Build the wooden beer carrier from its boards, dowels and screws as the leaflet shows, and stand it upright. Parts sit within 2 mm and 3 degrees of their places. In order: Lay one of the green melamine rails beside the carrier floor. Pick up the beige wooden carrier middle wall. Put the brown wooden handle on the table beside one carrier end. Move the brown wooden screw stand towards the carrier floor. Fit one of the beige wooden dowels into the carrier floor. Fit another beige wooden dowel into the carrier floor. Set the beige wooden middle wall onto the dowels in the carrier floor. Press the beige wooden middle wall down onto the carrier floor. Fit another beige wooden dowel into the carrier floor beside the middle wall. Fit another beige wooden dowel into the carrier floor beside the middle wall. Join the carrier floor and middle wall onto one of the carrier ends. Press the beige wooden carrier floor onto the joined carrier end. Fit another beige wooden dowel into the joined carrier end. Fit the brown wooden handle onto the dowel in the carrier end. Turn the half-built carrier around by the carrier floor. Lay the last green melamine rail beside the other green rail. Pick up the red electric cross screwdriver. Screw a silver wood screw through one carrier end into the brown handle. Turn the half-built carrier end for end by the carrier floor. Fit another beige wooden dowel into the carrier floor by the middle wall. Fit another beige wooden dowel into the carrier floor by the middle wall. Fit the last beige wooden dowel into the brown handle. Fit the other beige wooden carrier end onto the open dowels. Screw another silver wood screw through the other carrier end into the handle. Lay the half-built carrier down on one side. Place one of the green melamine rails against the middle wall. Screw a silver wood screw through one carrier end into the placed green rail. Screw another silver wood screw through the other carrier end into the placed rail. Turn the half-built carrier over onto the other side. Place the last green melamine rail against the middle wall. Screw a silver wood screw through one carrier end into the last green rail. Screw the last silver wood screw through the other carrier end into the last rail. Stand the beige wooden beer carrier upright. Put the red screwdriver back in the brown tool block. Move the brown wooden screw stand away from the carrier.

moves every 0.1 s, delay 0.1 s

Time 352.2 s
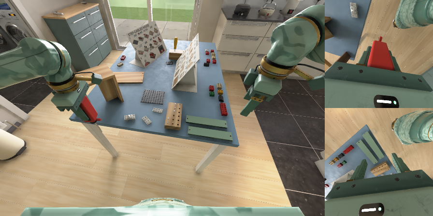C551 R570579316500600500450500414071e626537272 L431593317499600499504499400042e375543273 E500550

B530556517
B530556517
B529555517
B528553517
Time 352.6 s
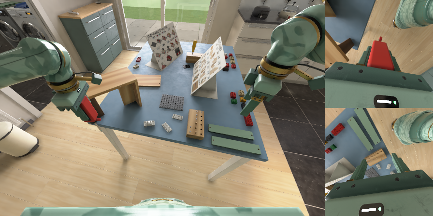C551 R570579316500600500450500414071e626537272 L431593317499600499504499400042e375543273 E500550

B527551516
B526550515
B525548514
B524545514
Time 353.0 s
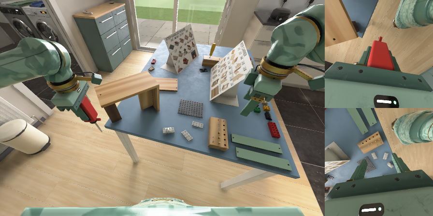C551 R570579316500600500450500414071e626537272 L431593317499600499504499400042e375543273 E500550

B523542513
B521539512
B519536511
B517532510
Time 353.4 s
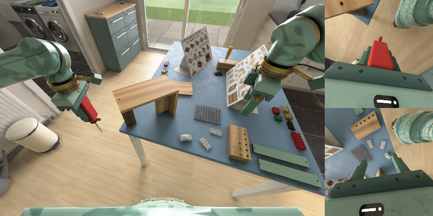C551 R570579316501600500450500414071e627537272 L431593317499600499504499400042e375543273 E500550

B516529509
B514526508
B512522507
B510518505
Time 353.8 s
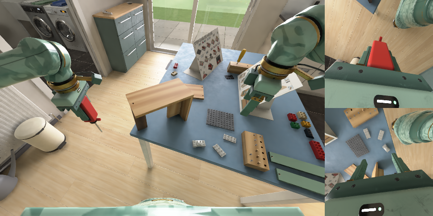C551 R570579316501600500450500414071e626537273 L431593317499600499504499400042e374543273 E500550

B508514504
B505510503
B503506502
hold
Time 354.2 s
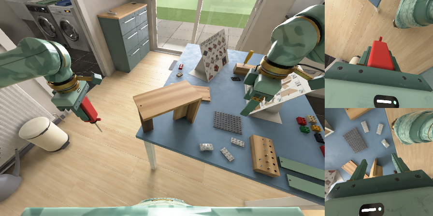C551 R570579316501600500450500414071e627537272 L431593317499600499504499400042e376543273 E500550

hold
R512508499500496500460
R523517499500491500460
R534525499500486500460
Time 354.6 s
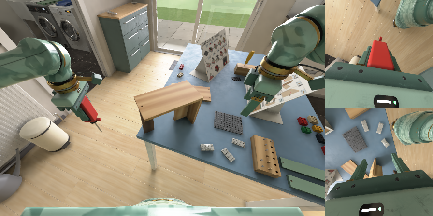C551 R573581316501600500453500412050e629538269 L431593317499600499504499400042e375543273 E500550

R541529500500484500488
R544532500500483500500
R545533500500482500500
R544532499501482500500
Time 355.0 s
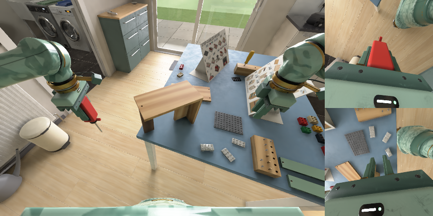C551 R588592316500600500472500404022e633540260 L431593317499600499504499400042e375543273 E500550

R545532499501482500500
R545532500500482500500
R545533500500482500500
R544533500501482500500
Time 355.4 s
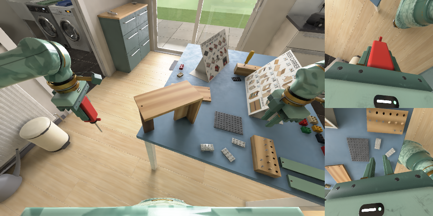C551 R609608317500600500502500400022e637543249 L431593317499600499504499400042e375543273 E500550

R545532500501482500500
R545532500501482500500
R543532500501483500500
R539535500500484500500
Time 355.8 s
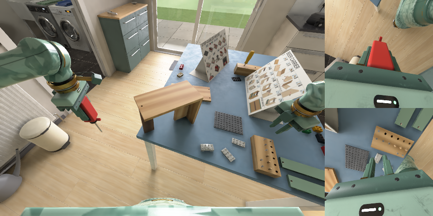C551 R628622317499600501528501404022e637545248 L431593317499600499504499400042e375543273 E500550

R533537501500487499500
R520535501501492499500
R507529501
R500516500
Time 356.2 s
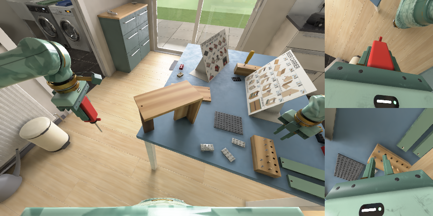C551 R639636317499600501542501409022e636549251 L431593317499600499504499400042e375543273 E500550

R499505500
hold
hold
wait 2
R499500500
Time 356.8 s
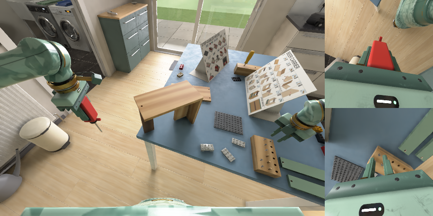C551 R639640317499600501542501409022e635551252 L431593317499600499504499400042e375543273 E500550

hold
R499500500
hold
hold
R500509498
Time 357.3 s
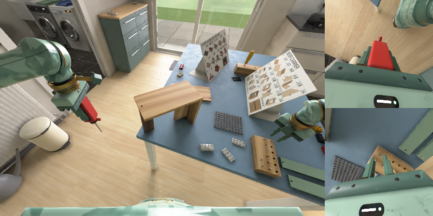C551 R639640317499600501542501409022e635551252 L431593317499600499504499400042e375543273 E500550

R501519498
R500521498499500500500
R500517499
R500510500
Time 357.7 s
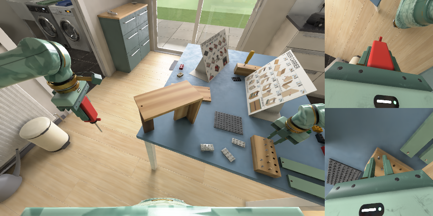C551 R639648317499600500542501409022e633554255 L431593317499600499504499400042e375543273 E500550

hold
hold
hold
R500499499501500500478
hold
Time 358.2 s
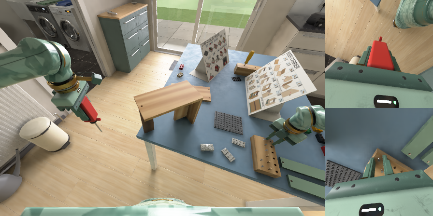C551 R639649317499600501542501409020e633555255 L431593317499600499504499400042e375543273 E500550

hold
hold
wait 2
R500487500
R500475500
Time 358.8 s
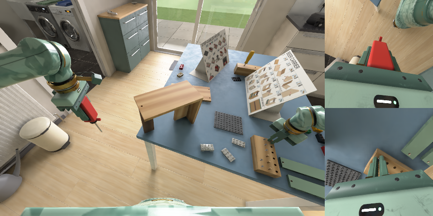C551 R639647317499600501542501409006e634554254 L431593317499600499504499400042e375543273 E500550

R499466500
R496461500
R489455501499499500500
R481452502499498500500
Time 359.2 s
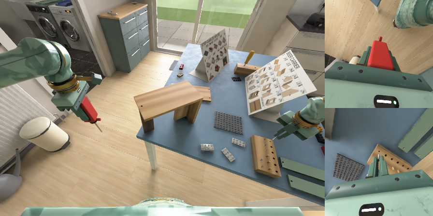C551 R638633317500600501542501409006e636549250 L431593317499600499504499400042e375543273 E500550

R471456503499497500500
R463462504500496500500
R455472505500495501500
R450481506499495501500e497496513
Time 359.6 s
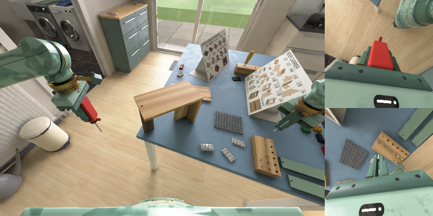C551 R623615318500600501548501412006e637544248 L431593317499600499504499400042e375543273 E500550

R446486507499494500500
R446487507500494500500
R445488506500494501500
R446489506500494501500
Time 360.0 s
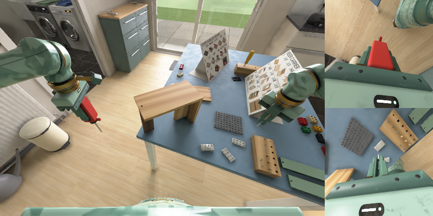C551 R603610321500600501554501416006e635543254 L431593317499600499504499400042e375543273 E500550

R446489506500494500500
R446488506500494500500
R446488506500494501500
R446488506500494501500
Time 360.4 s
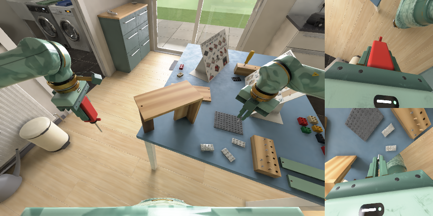C551 R580605323500600501561500421006e629544267 L431593317499600499504499400042e375543273 E500550

R447488506500494500500
R447489506500494500500
R447489506500494501500
R446488506500494501500
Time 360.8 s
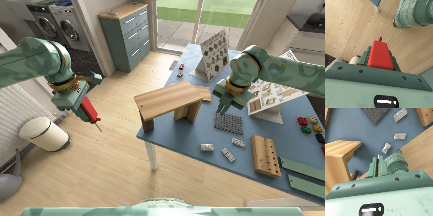C551 R554600326500600500569500427006e615543286 L431593317499600499504499400042e375543273 E500550

R446488506501494501500
R447488506501494500500
R447488506500494500500
R446488506500494501500
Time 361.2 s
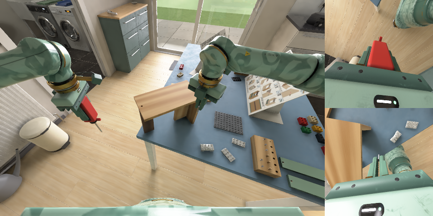C551 R532595329500600500575500434006e598541299 L431593317499600499504499400042e375543273 E500550

R446488506501494501500
R447488506501494501500
R447488506501494500500
R446489506500494500500
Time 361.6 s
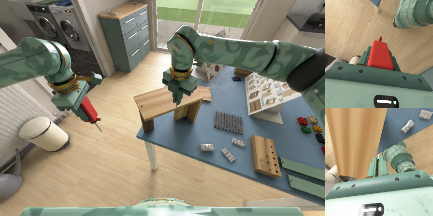C551 R512590331500600500580500440006e582538305 L431593317499600499504499400042e375543273 E500550

R446488506500494501500
R447489506501494501500e447495502
R449492506501494501500
R453498505501495501500
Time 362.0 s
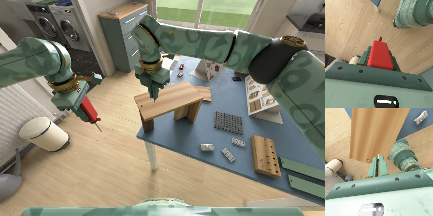C551 R486586334500600500585500448006e554534307 L431593317499600499504499400042e375543273 E500550

R469510504501497501500
R486520502
R498516501
R501506500
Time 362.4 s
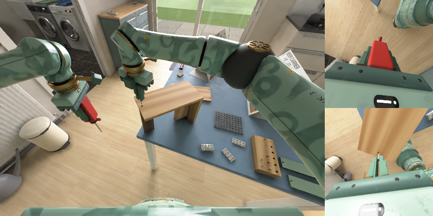C551 R478592335499600500586501450006e545537306 L431593317499600499504499400042e375543273 E500550

R501500500500499500500
hold
hold
hold
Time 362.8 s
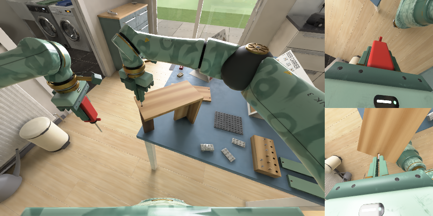C551 R478592335499600500587501451006e545537306 L431593317499600499504499400042e375543273 E500550

hold
hold
R501499498
hold
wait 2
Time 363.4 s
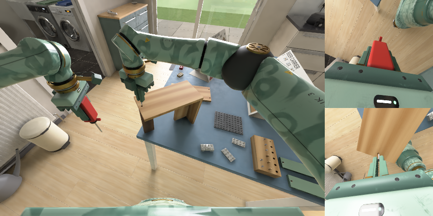C551 R478592335500600500587501451006e545537306 L431593317499600499504499400042e375543273 E500550

R499502500
R498504500
R499505500
R500504499
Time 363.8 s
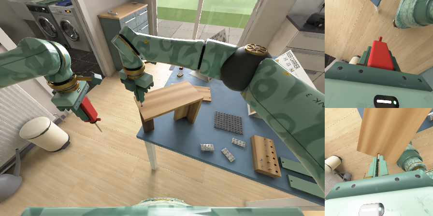C551 R478593335500600500587500451006e544538306 L431593317499600499504499400042e375543273 E500550

R500505499501500501500
R500505499
R500502500500500500500
R501500500
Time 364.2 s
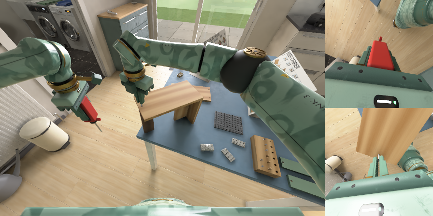C551 R477595335499600501587501451006e545539306 L431593317499600499504499400042e375543273 E500550

hold
hold
R500503499
R500506499
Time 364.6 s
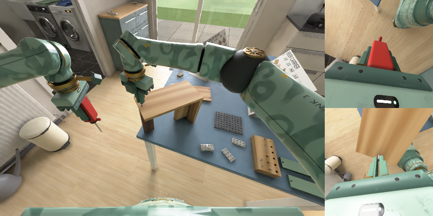C551 R478595335499600501587501450006e545539306 L431593317499600499504499400042e375543273 E500550

R500506499
R500504500
hold
R500501499
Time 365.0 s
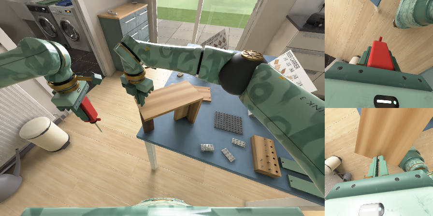C551 R478598335499600500587501450006e544541306 L431593317499600499504499400042e375543273 E500550

R500500499
hold
R501499500500500500516
hold
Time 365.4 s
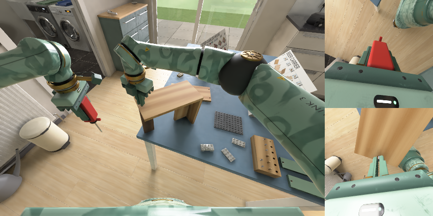C551 R478598335499600500587501450015e545541306 L431593317499600499504499400042e375543273 E500550

hold
hold
R500497499
R501487499
R504476498
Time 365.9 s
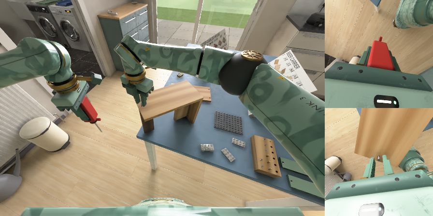C551 R478597335499600500587501450022e545541306 L431593317499600499504499400042e375543273 E500550

R519472495e521487504
R536475492
R548483490
R553489488
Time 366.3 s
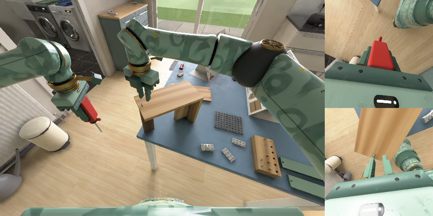C551 R488586333499600501587501451022e559534307 L431593317499600499504499400042e376543273 E500550

R554491487
R554491487
R554492488e551498489
R554492488
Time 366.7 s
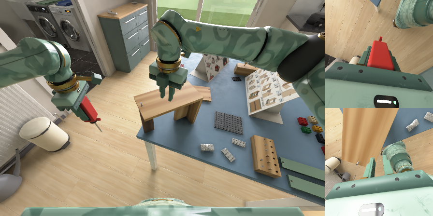C551 R507583329499600501587502451022e577532306 L431593317499600499504499400042e375543273 E500550

R555492488
R555491487
R554491487
R554492487
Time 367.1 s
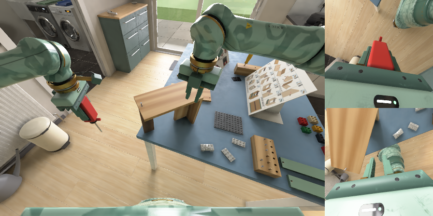C551 R530579324499600502587502451022e598531298 L431593317499600499504499400042e375543273 E500550

R555492488498500499500
R554492487
R553491488
R551492488
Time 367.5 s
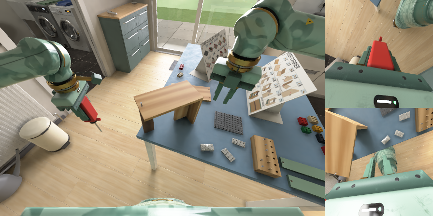C551 R555576319499600500587501451022e620529280 L431593317499600499504499400042e375543273 E500550

R542494490
R532496492
R518497495
hold
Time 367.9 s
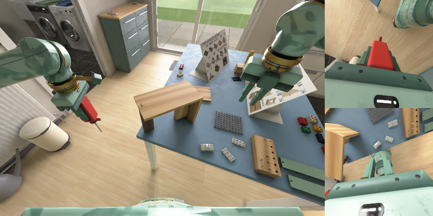C551 R571573315499600500587501451022e627529270 L431593317499600499504499400042e375543273 E500550

hold
hold
hold
B500501499
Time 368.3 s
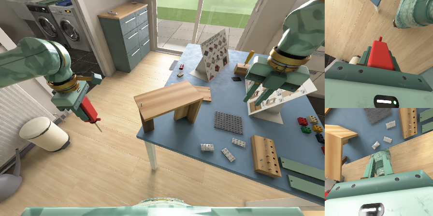C551 R571573315500600500587500451022e627528270 L431593317499600499504499400042e375543273 E500550

B503508491
B507520476
R498500501 B511534460
B515545447
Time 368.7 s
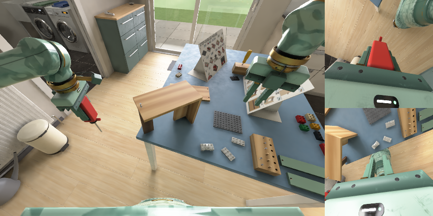C551 R571573315499600500587501451022e626528270 L431593317498600499504499400042e374543274 E500550

B519553437
B521557433
B520555434
B518550440
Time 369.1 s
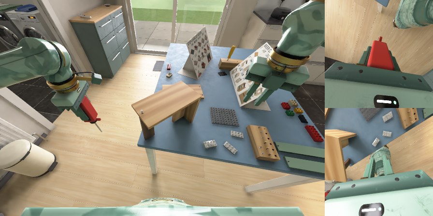C551 R571573315500600500587500451022e626528268 L431593317499600499504499400042e374543277 E500550

B515542451
B510529466
B504514483
hold
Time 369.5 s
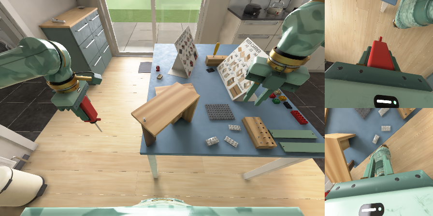C551 R572573315500600500587500451022e628528269 L431593317499600499504499400042e376542273 E500550

hold
hold
hold
hold
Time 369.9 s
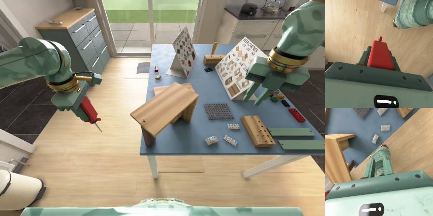C551 R571573315500600500587500451022e627528270 L431593317499600499504499400042e375543273 E500550

hold
hold
hold
hold
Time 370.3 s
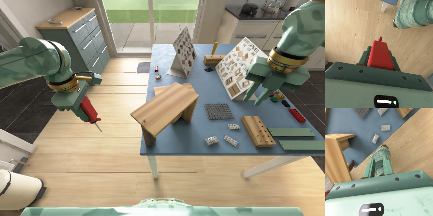C551 R571573315500600500587500451022e627528270 L431593317499600499504499400042e375543273 E500550

R498503501502504502523
R497507503504508505500
R496511505506511508500
R496513506507513509500
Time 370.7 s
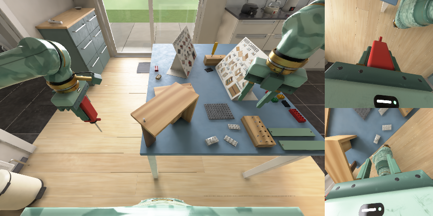C551 R571575316497600503584504446045e628530269 L431593317499600499504499400042e375543273 E500550

R495514507508514510500
R495514507507514511500
R495514507507514512500
R494513507506514512500
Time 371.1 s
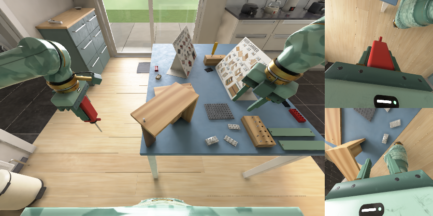C551 R568581320482597516568524430045e632537262 L431593317499600499504499400042e375543273 E500550

R494513507506514512500
R495514507505513513500
R495513507505513513500
R495513507505513513500
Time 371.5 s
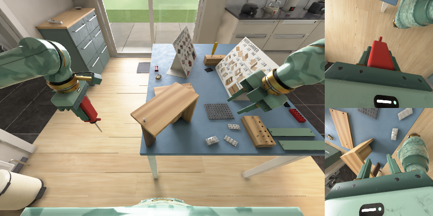C551 R566587323471592526550538422045e634540258 L431593317499600499504499400042e375543273 E500550

R495513506504513514500
R495513506503512515500
R495513507503512515500
R495513507503512515500
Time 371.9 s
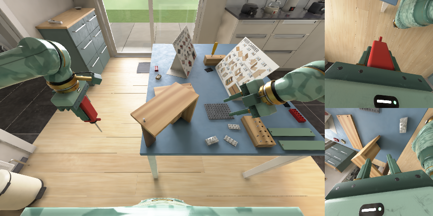C551 R564592326460583538525550417045e636543252 L431593317499600499504499400042e375543273 E500550

R495513507503511515500
R495512506502511516500
R495512506502510516500
R495513506501510517500
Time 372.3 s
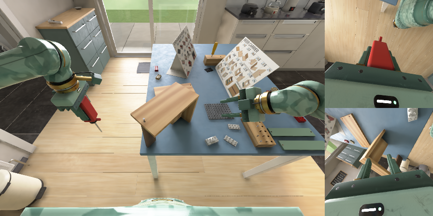C551 R561598329450572548500555417045e637546249 L431593317499600499504499400042e375543273 E500550

R495513506501509517500
R496512506501509517500
R496511506500508517500
R496511506500508517500
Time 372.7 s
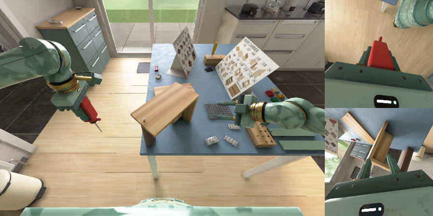C551 R559603332441558556475553419045e636549248 L431593317499600499504499400042e375543273 E500550

R495511505500507516500
R496510505500506515500e498502511
R497510506500505516500e495496516
R497510506500505517500e495500517
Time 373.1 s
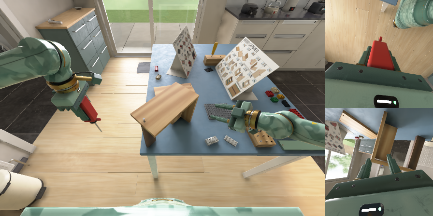C551 R557608334435543562455543422045e635553250 L431593317499600499504499400042e375543273 E500550

R496512505499504518500
R497511505498505518500
R496511505498504518500
R496511505499503519500
